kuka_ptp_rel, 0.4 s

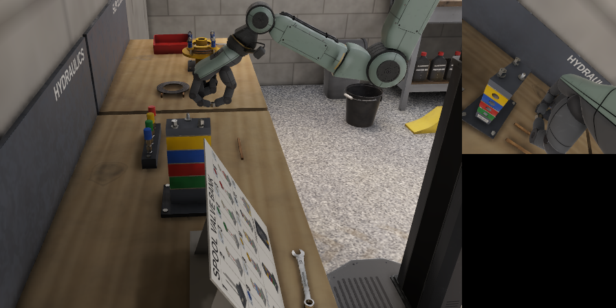R joints 8 10 106 4 -79 -7, 627 -48 237, 0 -2 -100, 100 -1 0, 1, tips 22 41 128, 24 69 130, 8 54 76, -13 52 68. Torso joints 833. Base. Camera 676 1061 733, -8 -86 -50, -100 9 1

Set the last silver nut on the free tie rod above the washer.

PTP_REL {A1 1.08, A2 8.65, A3 -8.20, A4 15.98, A5 -6.78, A6 -24.90}
GRIP(0.0)
